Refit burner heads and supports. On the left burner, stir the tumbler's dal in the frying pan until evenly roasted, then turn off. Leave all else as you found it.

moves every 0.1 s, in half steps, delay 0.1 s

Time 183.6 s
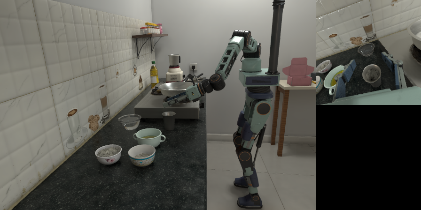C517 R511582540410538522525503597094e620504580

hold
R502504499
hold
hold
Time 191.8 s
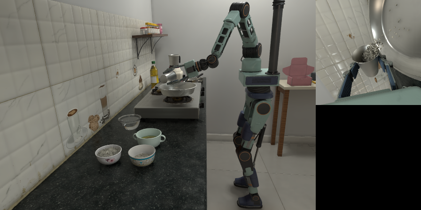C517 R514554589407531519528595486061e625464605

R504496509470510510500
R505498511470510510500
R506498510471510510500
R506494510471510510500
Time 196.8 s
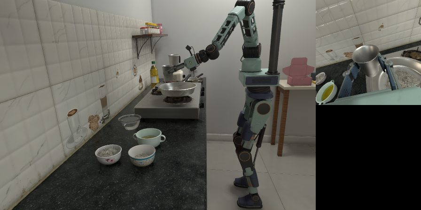C517 R514544579409538519521500598061e632461604

R491502389
R491506389
R493520395
R494540405
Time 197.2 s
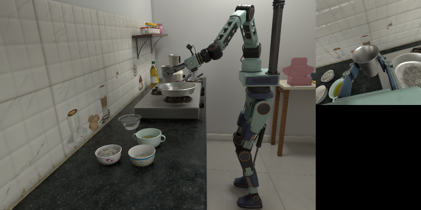C517 R512543556410538520522500598061e629471595

R494566422501498502500
R495588446
R498600473
R499606492
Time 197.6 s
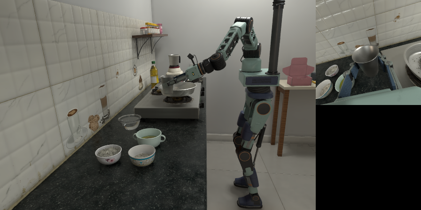C517 R511556539410537520522499598061e624488584

R500610500
R500604500
R500596500
R500584500
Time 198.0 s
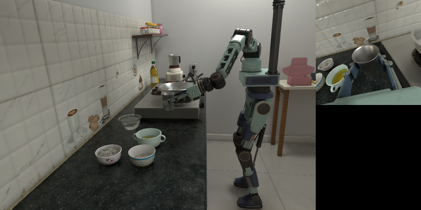C517 R511580538409537520521500598061e622504579

R500576500
R500574500
R501572502
R501564502
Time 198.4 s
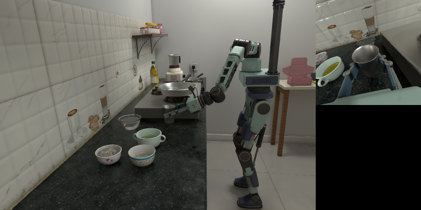C517 R511597538409537520521500598061e620518577

R500538500
hold
hold
R502502499499500498540
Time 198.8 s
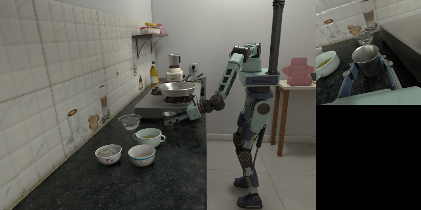C517 R511606538409537520521500598061e620526577

R502502499501500497540
R500500500500500500540
R498498501500500500531
hold
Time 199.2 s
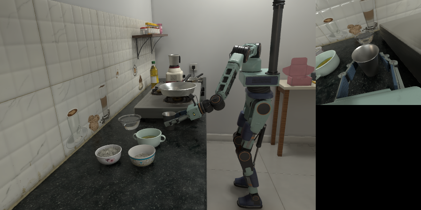C517 R511606538409538519521499598086e619525577

hold
R500496500
R500468500
R500436500
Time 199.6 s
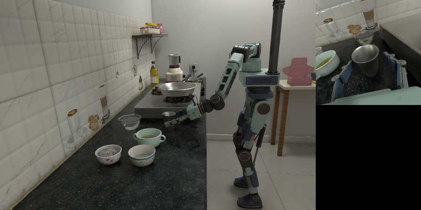C517 R511606538409538519521499598104e619525577

R500406500
R500396500
R499390498501502502500
R502388499502502504500
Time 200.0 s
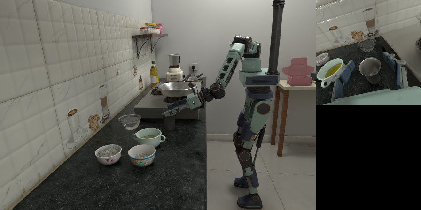C517 R511588538409538519520499598104e621510578

R511392506502500504500
R522400517500500506460
R547422535501500508460
R572450548502502510460
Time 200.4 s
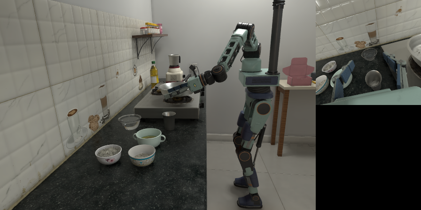C517 R513565540408535519520500598104e626492581

R587476559503502512460
R590492562503502512460
R591500564503502512467
R591500564504502509500
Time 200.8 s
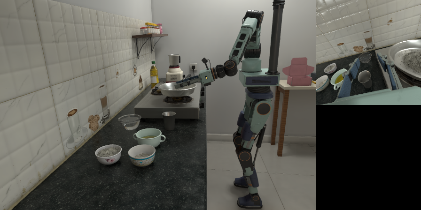C517 R530558552406528519520500598059e640477584

R591500564504502509500
R591500564503502512500
R589500563503502512500
R590500562502504510500
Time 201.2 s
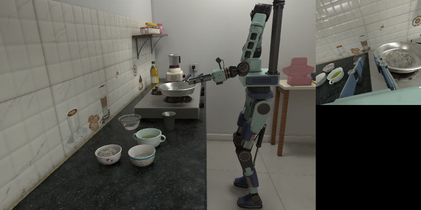C517 R550558566404520519519500598040e651470585

R590504562502504510500
R590510562503502512500
R588526561503502512500
R579542556503502512500
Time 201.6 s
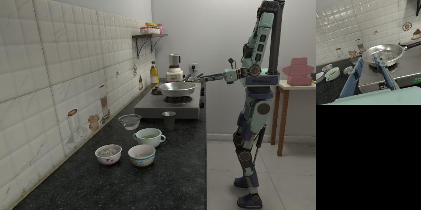C517 R570559579403512519520500598040e660468586

R567566548504502509500
R555584538504502509500
R536598524501502508500
R521608515500502506500
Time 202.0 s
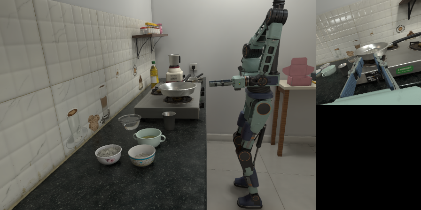C517 R585572590402505520520500598040e667482575

R509610507e505622455
R503608503501502502500e503618466
R500592500
R500570500500500500500
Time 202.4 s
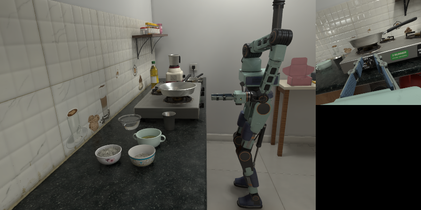C517 R588595592402500521521500598040e669509565

R500538500
hold
hold
hold
